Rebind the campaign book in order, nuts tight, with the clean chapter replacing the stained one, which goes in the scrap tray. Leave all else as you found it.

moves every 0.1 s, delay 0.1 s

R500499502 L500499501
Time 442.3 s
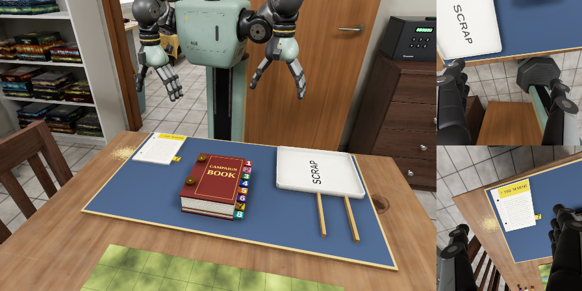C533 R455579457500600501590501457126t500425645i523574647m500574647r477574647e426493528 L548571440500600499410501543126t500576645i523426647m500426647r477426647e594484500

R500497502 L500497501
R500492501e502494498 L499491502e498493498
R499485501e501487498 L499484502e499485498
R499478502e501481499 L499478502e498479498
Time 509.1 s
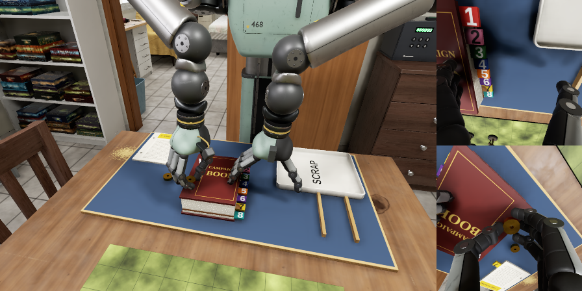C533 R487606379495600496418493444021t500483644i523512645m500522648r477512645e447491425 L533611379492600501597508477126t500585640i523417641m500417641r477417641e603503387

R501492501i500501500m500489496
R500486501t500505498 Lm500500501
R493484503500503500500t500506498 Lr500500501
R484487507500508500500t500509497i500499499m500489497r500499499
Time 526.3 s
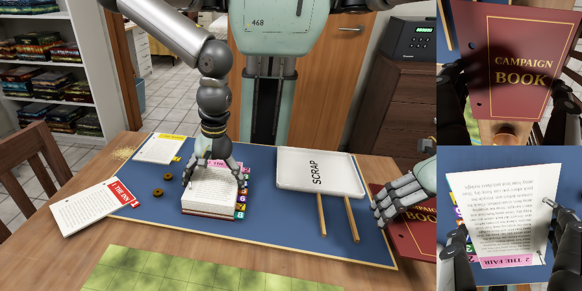C533 R501615386498600501402498521126t500426644i523570646m500571646r477571646e449506421 L599600337497600500598503479126t500578643i523428646m500428646r477428646e640498393

R499501502t500500501i500497502m500498501r500496502
R499500501t500508503i500493502m500494502r500492502
R499499501t500514505i500491502m500491502r500491502
R499498501
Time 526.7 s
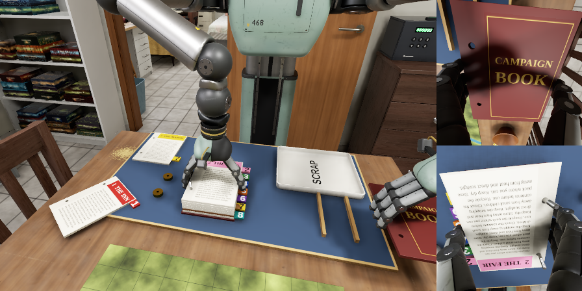C533 R500616386498600501402498521126t500422643i523568647m500569647r477569647e448506421 L599600337497600500598503479126t500578643i523428646m500428646r477428646e640498393

R499494501t500516506i500489501m500489501r500488501
R499489501
R500484501m500491501r500490501
R500480501i500491502
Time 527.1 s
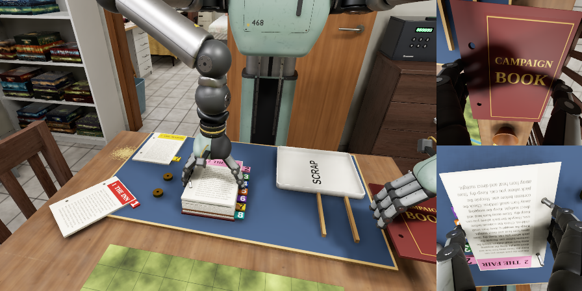C533 R500613386498600501402498521126t500422643i523566646m500566646r477566646e448505422 L599600337497600500598503479126t500578643i523428646m500428646r477428646e640498393

R500478501
R499479501
R493480500500501500500
R485483500500503500500
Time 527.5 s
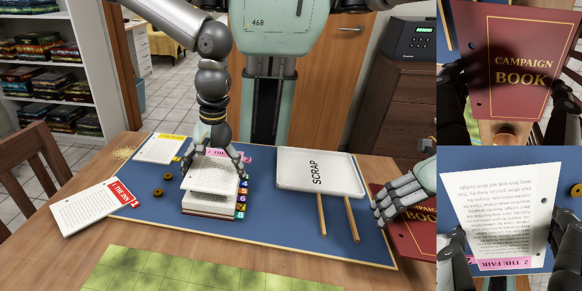C533 R500605386498600500402498521126t500422643i523566646m500566646r477566646e447500423 L600600337497600500598503479126t500578643i523428646m500428646r477428646e640498393

R469490498500507500500e483494513
R453497496500511500500e477497518
R442500495500513500500
R440500495500514500500
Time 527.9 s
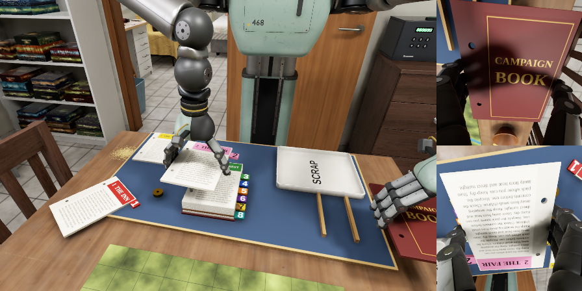C533 R487600384498600501405497531126t500422643i523566646m500566646r477566646e439497429 L600600337496600500598504479126t500578643i523428646m500428646r477428646e640498393

R438500494500514500500
R440500494500514500500
R439502494500514500500
R441505495500513500500
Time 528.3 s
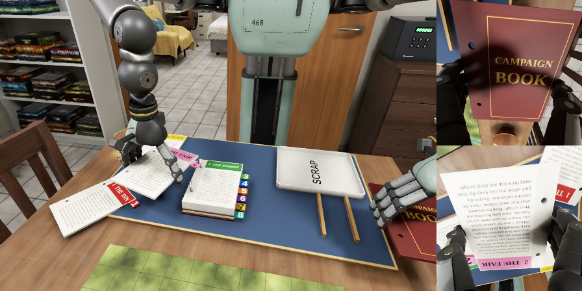C533 R460601381498600501414498551126t500422643i523566646m500566646r477566646e428498440 L599600337497600500598503479126t500578643i523428646m500428646r477428646e640498393

R444513495500513501500e495507505
R446523495500512501500
R451529495500511501500
R455532496499511500500
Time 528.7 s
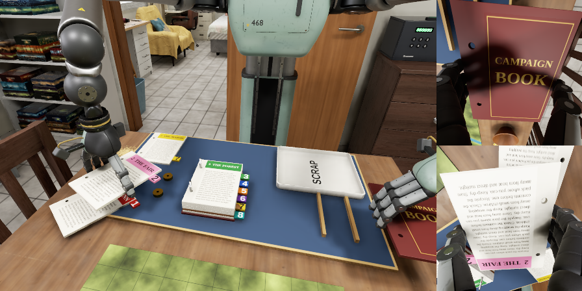C533 R438606379499600502424498565126t500422643i523566646m500566646r477566646e424502443 L599600337497600500598503479126t500578643i523428646m500428646r477428646e640498393

R468529497499508500500t500516506
R479526499500505501500
R491518500
R499512501
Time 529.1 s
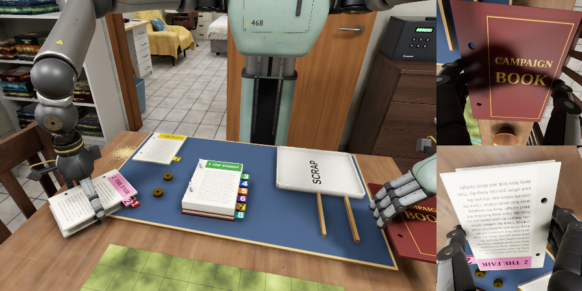C533 R420621377499600503434497575126t500422643i523566646m500566646r477566646e426511441 L599600337497600500598503479126t500578643i523428646m500428646r477428646e640498393

R502505500
R502502501499500500500
hold
hold
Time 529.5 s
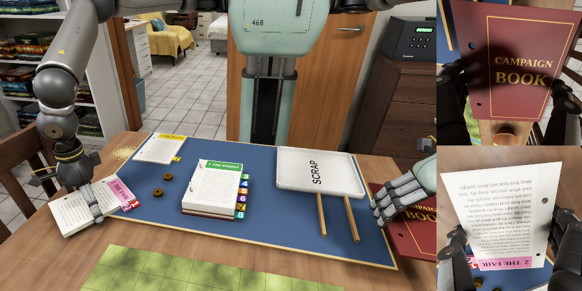C533 R419624377498600502434497575126t500422644i523566646m500567646r477567646e427513440 L599600337497600500598503479126t500578643i523428646m500428646r477428646e640498393

Rt500511504i500492502m500492502r500492502
Rt500504502i500497501m500498501r500497501
Rt500499500i500501500m500501500r500501500
R502498500
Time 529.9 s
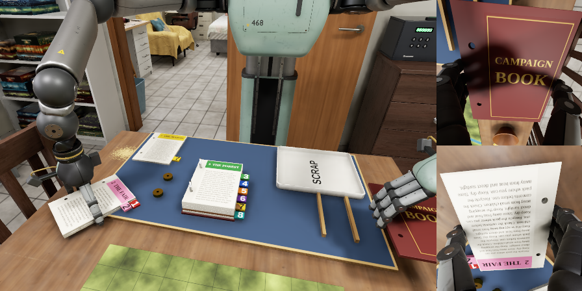C533 R419624377499600502434498575126t500421643i523567646m500567646r477567646e426513440 L599600337497600500598503479126t500578643i523428646m500428646r477428646e640498393

R502492500i500501500m500501500r500501500
R503484501t500499500
R511475503500498500500t500497498i500503500m500503500r500503500
R523469504500495500500t500495497i500508500m500507500r500507500
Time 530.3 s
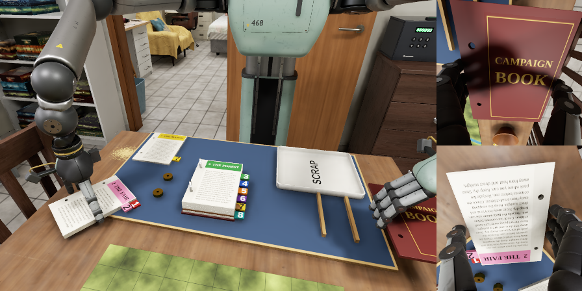C533 R420620377499600502434498575126t500420643i523569646m500569646r477569646e426511441 L599600337497600500598503479126t500578643i523428646m500428646r477428646e640498393

R537469505500491500500t500493495i500512497m500512497r500512497
R549473506500489500500t500491494i500512495m500512495r500512495 L501499501t500479507m500511503
R555475506501488500500t500491493i500510493m500511493r500511493
R555478507501488500500t500494495m500507495r500507495e510484490
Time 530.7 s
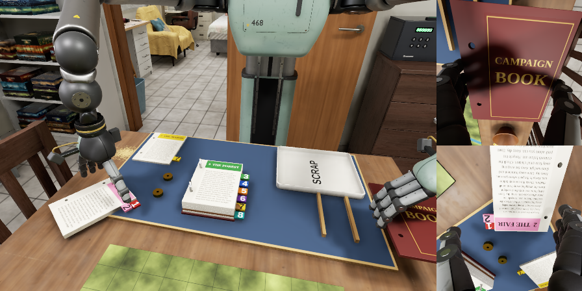C533 R437608379498600501424498565126t500413638i523582643m500582643r477582642e424504444 L599600337497600500598503479126t500578643i523428646m500428646r477428646e640498393

R558483507500487500500t500498498
R559489507500487500500
R560494507500487500500t500502502
R560498507501487499500
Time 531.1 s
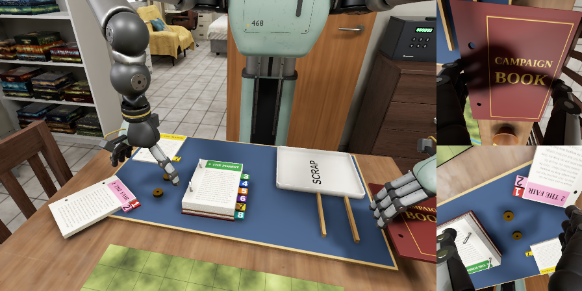C533 R459602381498600501414497551126t500409635i523586639m500587639r477587638e428498439 L599600337497600500598503479126t500578643i523428646m500428646r477428646e640498393

R559500507501487499500
R558500507500487500500
R553499507500488500500
R544499506500490499500e526498481
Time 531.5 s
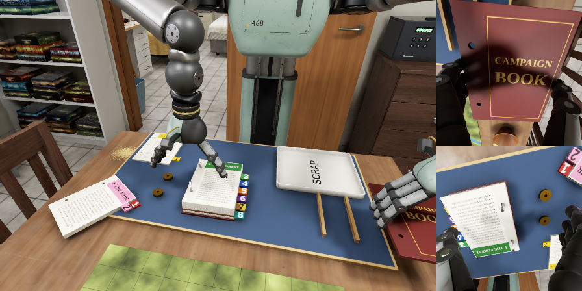C533 R489601384497600501405497531126t500411637i523587638m500587639r477587638e439498429 L599600337497600500598503479126t500578643i523428646m500428646r477428646e640498393

R532499504500492499500
R519499503500495500500
R508499502
R502499501
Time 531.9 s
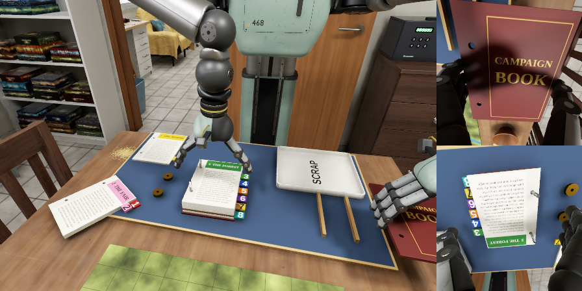C533 R501601385497600501402497521126t500411637i523587638m500587639r477587638e448497423 L600600337497600500598503479126t500578643i523428646m500428646r477428646e640498393

hold
hold
R499508501499500499500t500506504i500498502m500496503r500497502
R499517501t500510506i500495504m500493505r500494505
R498526501t500512507i500491506m500490506r500491506
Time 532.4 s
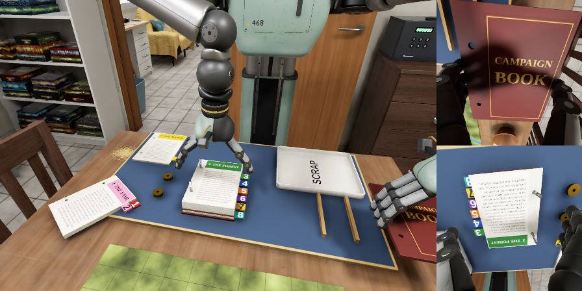C533 R501602385498600501402498521126t500412638i523586639m500586639r477586639e448498422 L600600337497600500598503479126t500578643i523428646m500428646r477428646e640498393

R499531501t500513506i500489507m500489506r500489507
R499527501t500511503i500488505m500488504r500488504
R500517501t500508501i500488502m500488502r500488502
R500507502t500501500i500488501m500494501r500489501
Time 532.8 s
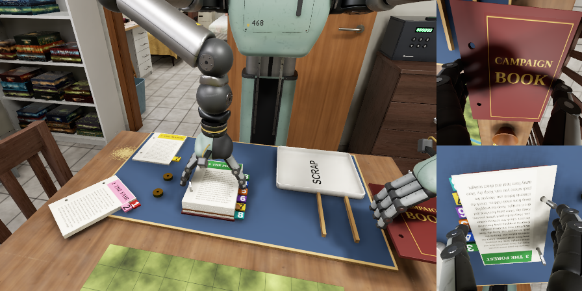C533 R501615385498600501402498521126t500426645i523575646m500574646r477575646e449506421 L600600337497600500598503479126t500578643i523428646m500428646r477428646e640498393

R500503502t500493498i500500501m500499501r500499501
R500502502t500500501i500500502m500497502r500498502
Rt500508503i500498502m500495502r500496502
R499500501t500510504i500492503m500492503r500492503
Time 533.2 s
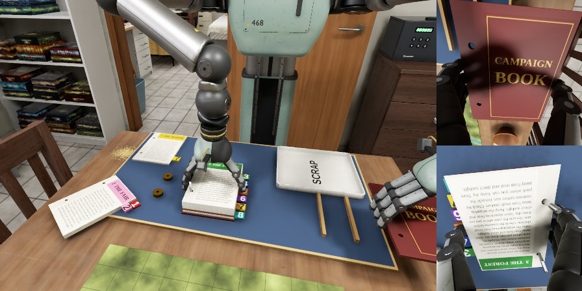C533 R501616385499600500402499521126t500422643i523571647m500570647r477571647e448507421 L599600337497600500598503479126t500578643i523428646m500428646r477428646e640498393

Rt500513505i500491502m500490502r500490502
R499496502t500514505i500489501m500488501r500488501
R500490502t500515506
R501482501i500493501m500491501r500491501
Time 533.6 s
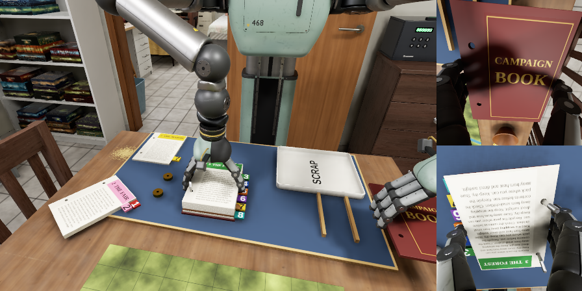C533 R500616385499600500402499521126t500423644i523567648m500567647r477567647e448506421 L600600337497600500598503479126t500578643i523428646m500428646r477428646e640498393

R501477501t500516506r500492502
R500475501 Lr500510503
R499476501
R493478500500501500500
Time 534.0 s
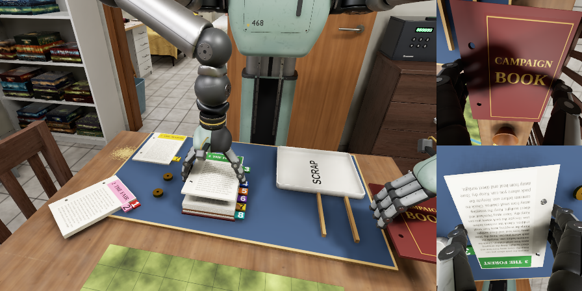C533 R500608385498600500402498521126t500423644i523567647m500567646r477567646e447502423 L600600337497600500598503479126t500578643i523428646m500428646r477428646e640498393

R484482499501504500500
R468490498501508500500e483493513
R452497496500511500500e477497518
R442500495500512500500
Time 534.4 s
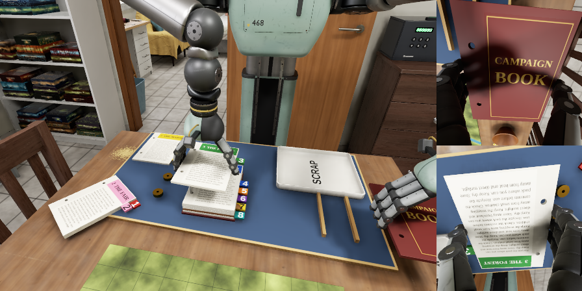C533 R493601384498600501404498527126t500423644i523567647m500567646r477567646e442497426 L600600337496600500598504479126t500578643i523428646m500428646r477428646e640498393

R439500495500513500500
R439500495500514500500
R441500495500514500500
R440501495500514501500
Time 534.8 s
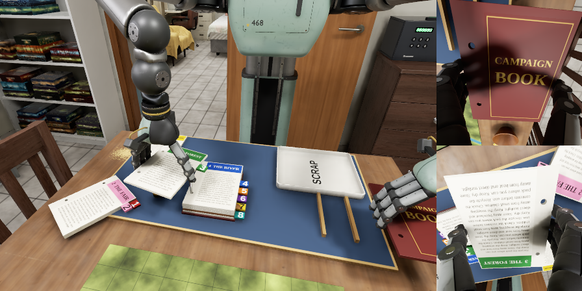C533 R470601382499600501410498543126t500423644i523567647m500567646r477567646e430498437 L599600337497600500598503479126t500578643i523428646m500428646r477428646e640498393

R441504495500513501500
R443512495499513500500t500515505i500492501r500491502e494508506
R446520495499512500500
R448526496500511501500
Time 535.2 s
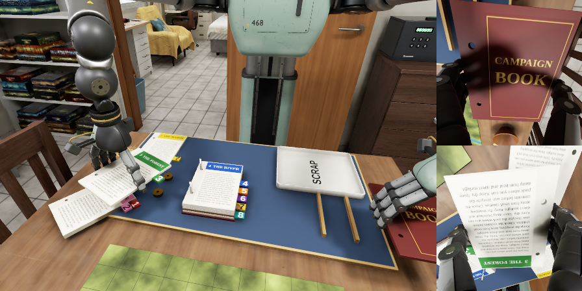C533 R444603379499600502421498561126t500423644i523567647m500567646r477567646e424501443 L599600337497600500598503479126t500578643i523428646m500428646r477428646e640498393

R455529496500510501500
R467527497499508501500
R479524499499505501500
R491518500
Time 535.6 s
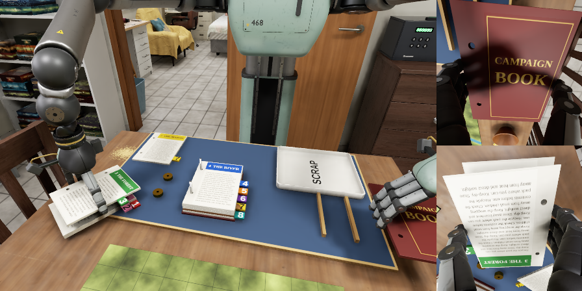C533 R421617377499600502433498574126t500423644i523567646m500567646r477567646e425508442 L599600337497600500598503479126t500578643i523428646m500428646r477428646e640498393

R498512501500501500500
R501505501t500513505m500490502
R501502502
hold
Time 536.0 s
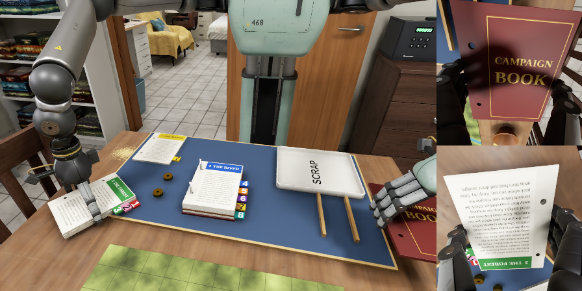C533 R419622376499600502434499575126t500423644i523566646m500567646r477567646e426512441 L599600337497600500598503479126t500578643i523428646m500428646r477428646e640498393

hold
Rt500511504i500495501m500494501r500494501
Rt500504502i500498501m500498501r500498501
Rt500499500i500501500m500501500r500501500
